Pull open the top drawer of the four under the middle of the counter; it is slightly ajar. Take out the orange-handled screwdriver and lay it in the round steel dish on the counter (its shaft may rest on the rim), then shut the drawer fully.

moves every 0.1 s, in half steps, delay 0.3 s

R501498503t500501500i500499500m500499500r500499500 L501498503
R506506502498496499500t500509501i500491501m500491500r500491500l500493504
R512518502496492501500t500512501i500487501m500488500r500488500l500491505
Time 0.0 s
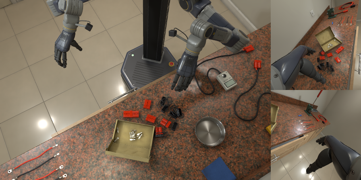C568 R414739394502599486441490420096t515488623i521606624m504606625r487607622l472604602e389737472 L535734362481598499524506597096t515512623i521394624m504394625r487393622l472396602e610735408

R520538504493484502500t500515501i500486501m500488500r500488500l501491504
R530554503491476503500t500513500i500488500m500488500r500488500l501490504
R539564504488470505500t500512500i500489500m500488500r500488500l500492502
R541568504486468504500t500513500i500489500m500488500r500488500l500487502e517572552 L499500502
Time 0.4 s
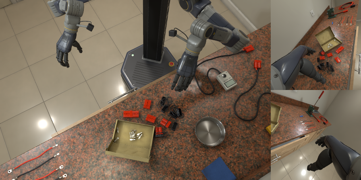C568 R416742393503599484445488417082t515498624i521594625m504596625r487596622l472597606e389740473 L535734362481598499524506597096t515512623i521394624m504394625r487393622l472396602e610735408

R541570504486468504500t500512500i500488500m500488500r500488500l500487500
R541570504486466504500t500510500i500488500m500488500r500488500l500489500
R541570504486466504500t500508500i500494500m500490500r500493500l500491500
R541568504487468502500t500502500i500496500m500495500r500495500l500495500
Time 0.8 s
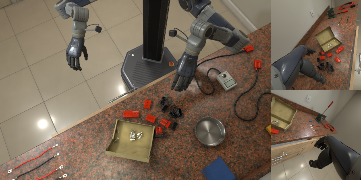C568 R424756393504597476465479409052t515514624i521580626m504582625r488581622l472583610e392754482 L535734362481598499524506597096t515512623i521394624m504394625r487393622l472396602e610735408

R541568504487468502500t500503500m500497500r500497500e545554558
R539568502486466504500i500497500
R539570502486466504500t500507498i500495499m500497499
R539570502486468504500t500501500i500500499m500499500
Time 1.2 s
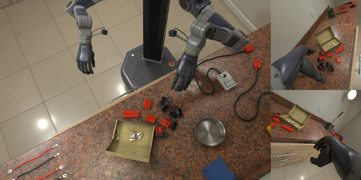C568 R432770394508595469487470405034t515522625i521571626m504571625r488572622l472573609e401771494 L535734362481598499524506597096t515512623i521394624m504394625r487393622l472396602e609735408

R540572500486468504500i500501500
R543576497486466504500e497492524
R546580493487466502500m500501500
R545584491487468502500
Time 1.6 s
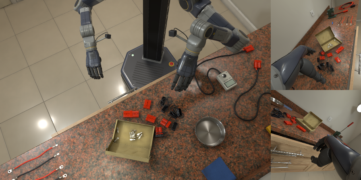C568 R442787393514591461514459410027t515526624i521568625m504568625r488570622l472572609e410778506 L535734362481598499524506597096t515512623i521394624m504394625r487393622l472396602e609735408

R541582481489474503500
R537574468492484504500
R530556465495492503500
R521538473
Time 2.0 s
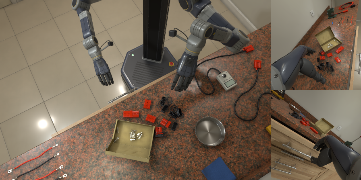C568 R452805391522587457536452420030t515524624i521569625m504569625r488570622l472572609e407775508 L535734362481598499524506597096t515512623i521394624m504394625r487393622l472396602e609735408

R511520485
R505504497500500500500
R501498503
R499498502
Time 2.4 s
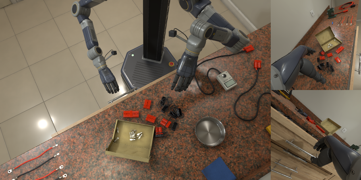C568 R458817384524587456541450424030t515524624i521569625m504569625r488570622l472572609e407777498 L535735362481598499524506597096t515512623i521394624m504394625r487393622l472396602e609735408

hold
hold
hold
hold
R501496504
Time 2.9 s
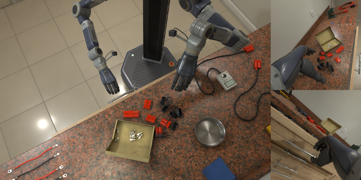C568 R458817383524587456541450424030t515524624i521569625m504569625r488570622l472572609e408778497 L535734362481598499524506597096t515512623i521394624m504394625r487393622l472396602e609735408

hold
hold
R500502500t500501500i500499500m500499500r500499500l500499500
R504514493
R511526485
